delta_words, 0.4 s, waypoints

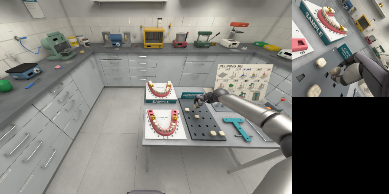R 346 495 459, 0 100 0, -11 0 99, 11, tips 13 21 104, 13 53 105, 6 37 57, -8 34 51. Base. Camera 567, 0 67 74, 100 0 0

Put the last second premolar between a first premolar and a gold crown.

R left 82 up 17 near 52 ccw 30 close 11t501514496i502487496m500500497r500500498
